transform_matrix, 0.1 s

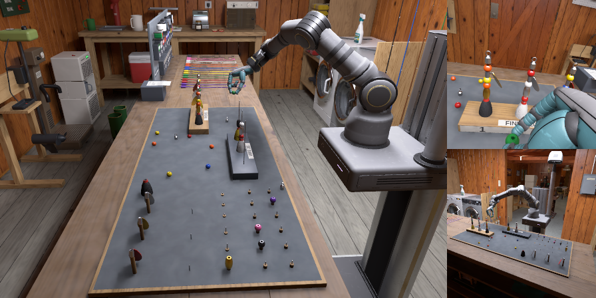R 459 -314 150, 24 50 -83, 90 -43 0, 5, tips 13 25 104, 13 49 105, 5 37 60. Base. Camera 572 907 535, -5 -88 -46, -100 6 0
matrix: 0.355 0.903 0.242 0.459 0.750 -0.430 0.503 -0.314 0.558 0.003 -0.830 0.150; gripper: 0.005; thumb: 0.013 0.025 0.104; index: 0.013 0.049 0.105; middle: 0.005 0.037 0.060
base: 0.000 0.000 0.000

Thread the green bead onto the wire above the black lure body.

matrix: 0.211 0.968 0.134 0.459 0.799 -0.250 0.546 -0.265 0.563 -0.008 -0.827 0.170; gripper: 0.000; thumb: 0.013 0.028 0.104; index: 0.014 0.046 0.104; middle: 0.005 0.037 0.059
